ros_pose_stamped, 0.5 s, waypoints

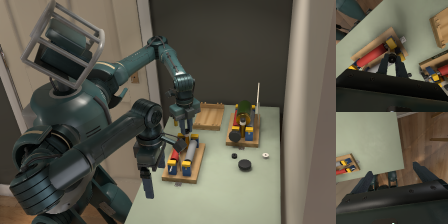R 363 -201 270, 0 -1 -100, 0 -100 1, 110. L 348 250 111, -1 0 -100, 73 68 -1, 20. Base. Camera 635 -919 957, -25 81 -53, 97 23 -9
right_pose: {position: {x: 0.3630, y: -0.2007, z: 0.2697}, orientation: {x: 1.000, y: 0.000, z: 0.000, w: 0.004}}
right_gripper: {position: 0.1100}
left_pose: {position: {x: 0.3478, y: 0.2499, z: 0.1110}, orientation: {x: -0.398, y: -0.917, z: 0.003, w: 0.003}}
left_gripper: {position: 0.0197}
base: {forward: 0.0000, left: 0.0000, turn_left: 0.000}

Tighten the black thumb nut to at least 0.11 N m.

right_pose: {position: {x: 0.3630, y: -0.2008, z: 0.2695}, orientation: {x: 1.000, y: 0.000, z: 0.000, w: 0.000}}
left_pose: {position: {x: 0.3487, y: 0.2499, z: 0.1115}, orientation: {x: -0.342, y: -0.940, z: 0.001, w: 0.002}}
left_gripper: {position: 0.0307}
base: {forward: -0.0005, left: 0.0003, turn_left: 0.000}
